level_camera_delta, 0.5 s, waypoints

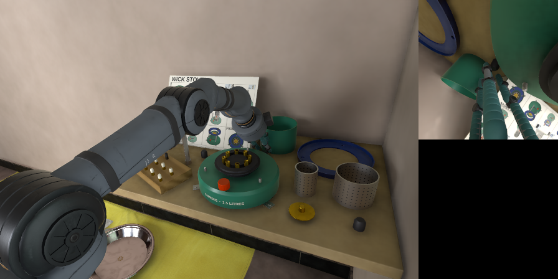R 154 470 812, 37 78 50, -46 63 -63, 37. Base. Camera 523, -5 46 88, 99 11 0

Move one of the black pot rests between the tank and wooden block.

R504502505500500500501 B500500500
